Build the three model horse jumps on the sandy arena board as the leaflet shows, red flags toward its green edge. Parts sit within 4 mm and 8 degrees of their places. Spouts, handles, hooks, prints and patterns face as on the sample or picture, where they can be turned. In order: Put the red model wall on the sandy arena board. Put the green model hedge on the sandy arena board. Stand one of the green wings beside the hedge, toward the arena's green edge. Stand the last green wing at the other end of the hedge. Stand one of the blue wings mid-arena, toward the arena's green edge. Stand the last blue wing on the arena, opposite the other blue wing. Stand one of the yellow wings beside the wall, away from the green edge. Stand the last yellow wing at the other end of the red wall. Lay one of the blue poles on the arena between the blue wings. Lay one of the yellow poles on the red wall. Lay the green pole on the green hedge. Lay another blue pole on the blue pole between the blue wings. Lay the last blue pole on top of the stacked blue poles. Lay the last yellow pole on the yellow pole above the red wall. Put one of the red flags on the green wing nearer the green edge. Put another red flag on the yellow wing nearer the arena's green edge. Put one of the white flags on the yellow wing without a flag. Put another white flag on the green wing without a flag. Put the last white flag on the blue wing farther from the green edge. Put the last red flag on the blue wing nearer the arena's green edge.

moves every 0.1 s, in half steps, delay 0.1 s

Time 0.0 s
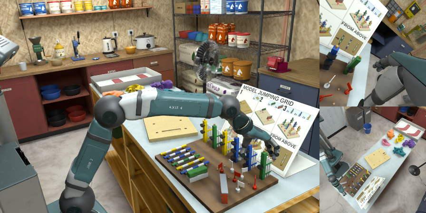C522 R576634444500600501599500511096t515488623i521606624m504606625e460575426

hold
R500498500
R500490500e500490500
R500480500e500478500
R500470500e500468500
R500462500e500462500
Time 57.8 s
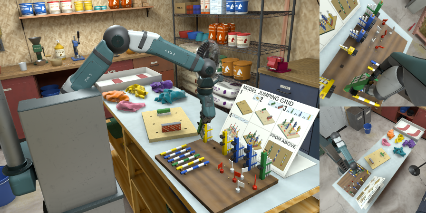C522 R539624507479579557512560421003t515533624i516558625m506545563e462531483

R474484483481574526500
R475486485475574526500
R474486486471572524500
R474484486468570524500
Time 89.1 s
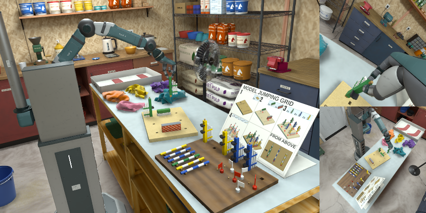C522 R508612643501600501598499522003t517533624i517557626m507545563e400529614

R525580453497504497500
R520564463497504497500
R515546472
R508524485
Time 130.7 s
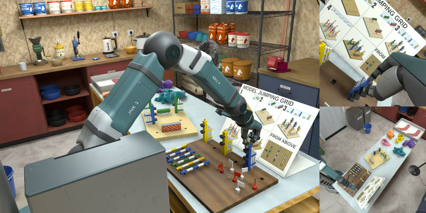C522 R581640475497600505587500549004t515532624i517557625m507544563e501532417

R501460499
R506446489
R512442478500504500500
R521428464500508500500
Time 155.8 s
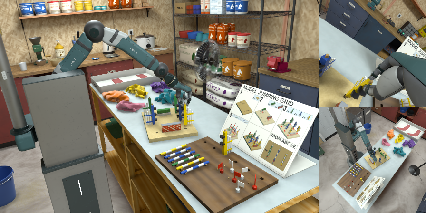C522 R525632574502600502599497516003t516534624i516558625m506545563e425529553

R500506500
R500512503
R500516503
R500514500
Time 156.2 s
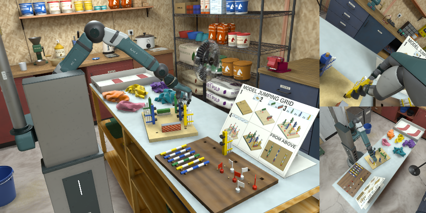C522 R525634575503600502599497516003t516534624i516558625m506545563e426529553

R500514500
R500514500
hold
hold
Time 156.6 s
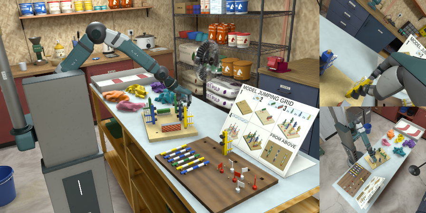C522 R525636575503600502599497516003t516534624i516558625m506545563e427531553

hold
R499506499500502500500t503523491i504477489
R500508497t504528488i505472486
R500516497500502500500t504529487i506471485
R499522499
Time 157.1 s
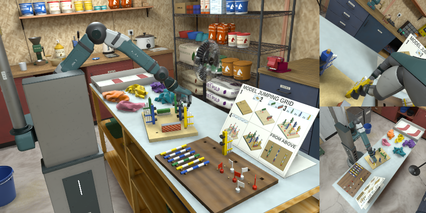C522 R525637574503600502599497515002t516534624i516558625m506545563e428531553

R497528500
R497530500
R500524500
R500520500t503529487
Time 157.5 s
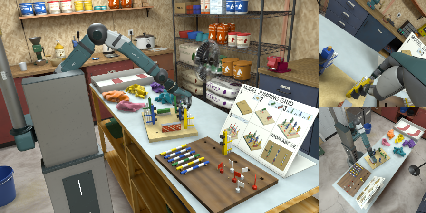C522 R525639574504600503599496515002t516534623i516558625m506545563e429532553

R500512500
R500502500t502522491i504478490
R500502500t500508498i501492498
R500502500t500499500i500501500
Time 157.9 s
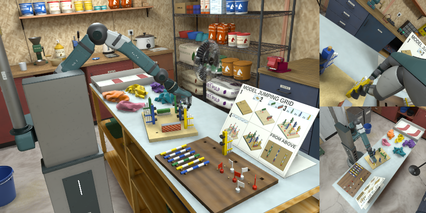C522 R525639574503600502599496515002t516534623i516558625m506545563e428532553

R500502500500500500500t500497500i499503500
Rt500495500i499504500
Rt499493500i499508500m500498503
Rt499494500m500499504
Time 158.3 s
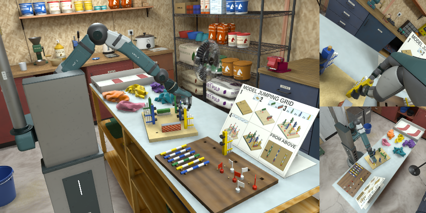C522 R525639574503600502599497515007t516531624i516561625m506545563e428532553

Rm500499508
hold
Rm500500503
Rt500500501m500500502
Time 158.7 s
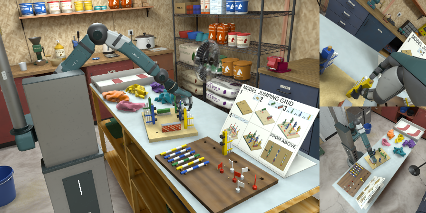C522 R525639574503600502599497515016t515525624i515568625m506543570e428532553

Rm500500502
hold
R500496500m500500502
R500476500m500500502
R499454501t500498500i500502500
R498448513494490500500
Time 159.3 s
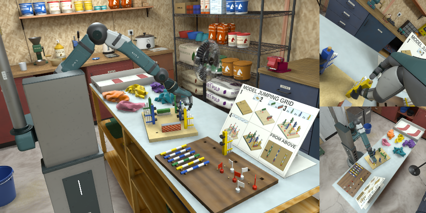C522 R525639574503600502599497515016t515525625i515568625m507543573e428531553

R498456524487480498500
R497474541479466498500
R498490551475456496500
R497498549476458495500
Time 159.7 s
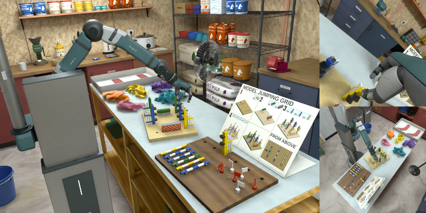C522 R525629579505600494596497529018t515523625i515570625m507543574e424528554

R497500538482468495500
R496500522490482498500
hold
hold
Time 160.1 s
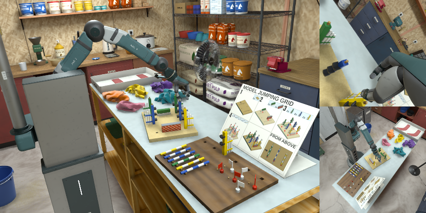C522 R524628586510598482586500551019t515523625i515570625m507543574e424529558

hold
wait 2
B494500500
B485500500
B473500499
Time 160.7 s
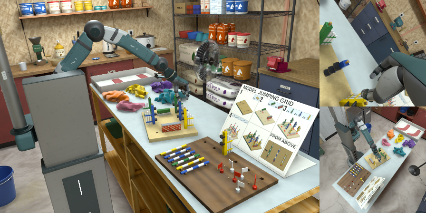C522 R524628586510598482586500551019t515523625i515570625m507543574e424529557

B463500499
B453500498
B445500498
B439500497
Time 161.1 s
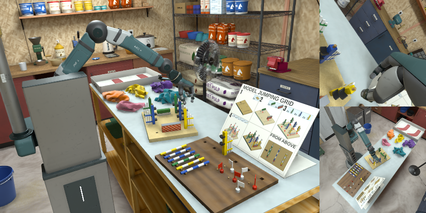C522 R531628572510598482586500551019t515523625i515570625m507543574e431529544

B435500497
B432500497
B430500497
B432500497
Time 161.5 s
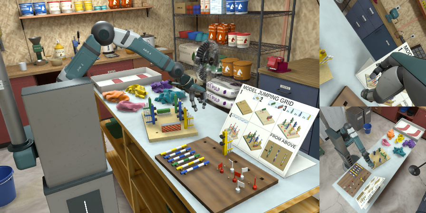C522 R543628547510598482587500550019t515523625i515570625m507543574e443529519

B435500498
B441500498
B447500498
B454500498
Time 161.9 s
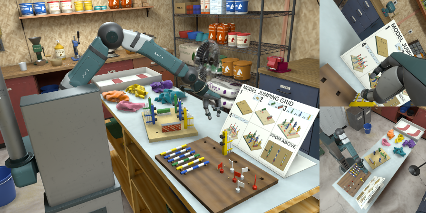C522 R554628524510598482587500550019t515523625i515570625m507543574e455529494

B464500499
B475500499
B486500499
hold
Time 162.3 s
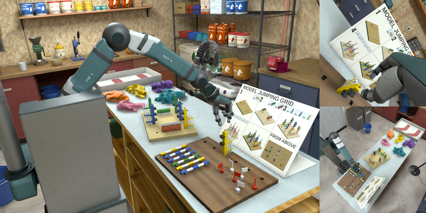C522 R563628506509598482587500549019t515523625i515570625m507543574e462529480

hold
hold
hold
hold
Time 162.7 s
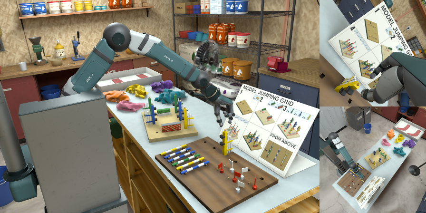C522 R563628505510598482587500549019t515523625i515570625m507543574e463529478

hold
hold
R498524504
R497548506
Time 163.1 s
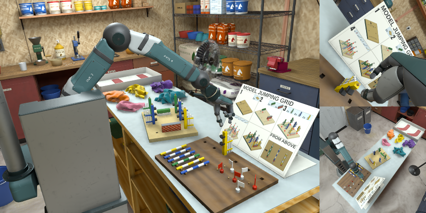C522 R563628505510598482587500549019t515523625i515570625m507543574e463529478

R497556506
R500546503
R499528501
hold
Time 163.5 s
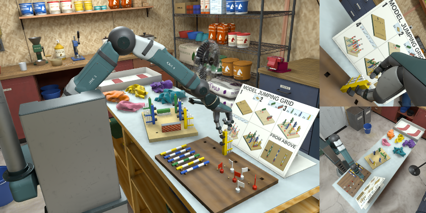C522 R563637506509598482587501549019t515523625i515570625m507543574e467533480

hold
Rt500506500i500496500
hold
Rt500506500i500496500
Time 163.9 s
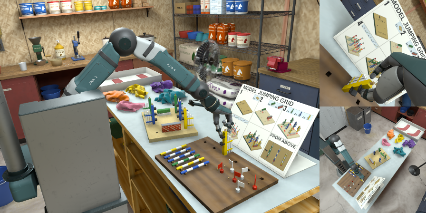C522 R563640506510598483587500549017t515524625i515569625m507543574e467533480

Rt500505500i500495500
Rt500505500
Rt500505500i500495500
Rt500505500i501495500
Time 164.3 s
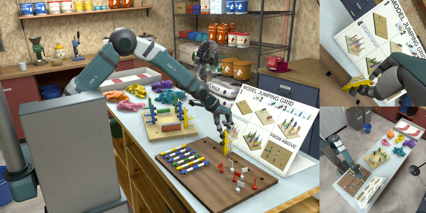C522 R563640506510598483587500549007t515531625i515564625m507543574e467533480

Rt500505500i501495500
Rt500503499i500497499
Rt501509497i501491497m500500498
Rt501515494i502485494m500500497
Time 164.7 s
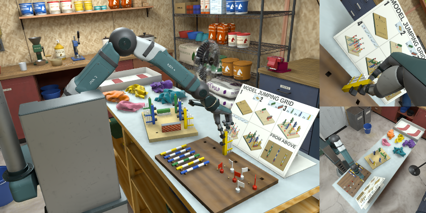C522 R563640506510598483587500549003t515534625i516561626m507543574e467533480

Rt502517494i503484494m500500497
R500500500t502517494i503484494m500500497
Rm500500497
Rt501517494m500500497
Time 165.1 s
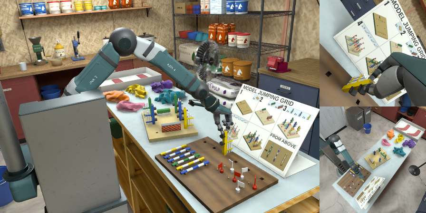C522 R563640506510598483587500549001t516535624i516560625m507543571e467533480

Rm500500497
hold
R500496500t502517494m500500497
R500480500
R500464500501502501500m500500497
